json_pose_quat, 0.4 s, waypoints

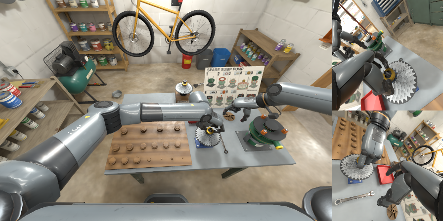R 504 -358 207, 0 -1 -100, 61 79 -1, 50, tips 16 1 124, 28 91 125, 6 44 75, -13 40 66. L 448 -236 152, 0 1 -100, 8 100 1, 19, tips 16 -21 109, 26 -70 109, 6 -45 64, -14 -43 57. Base. Head 0 50. Camera 127 -2 707, 64 0 -77, 0 -100 0
{"right": {"position": [0.504, -0.358, 0.207], "rotation": [0.001, -0.320, -0.947, 0.004], "gripper": 0.050, "thumb": [0.016, 0.001, 0.124], "index": [0.028, 0.091, 0.125], "middle": [0.006, 0.044, 0.075], "ring": [-0.013, 0.040, 0.066]}, "left": {"position": [0.448, -0.236, 0.152], "rotation": [0.001, 0.038, 0.999, 0.007], "gripper": 0.019, "thumb": [0.016, -0.021, 0.109], "index": [0.026, -0.070, 0.109], "middle": [0.006, -0.045, 0.064], "ring": [-0.014, -0.043, 0.057]}, "base": [0.000, 0.000, 0.000], "head": [-0.001, 0.880]}

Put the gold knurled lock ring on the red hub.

{"right": {"position": [0.504, -0.357, 0.208], "rotation": [0.000, -0.320, -0.947, 0.004], "thumb": [0.017, 0.002, 0.124]}, "left": {"position": [0.448, -0.235, 0.155], "rotation": [0.003, -0.275, 0.961, 0.002], "gripper": 0.004, "thumb": [0.018, -0.031, 0.105], "index": [0.025, -0.059, 0.104], "ring": [-0.013, -0.043, 0.057]}, "head": [-0.003, 0.880]}
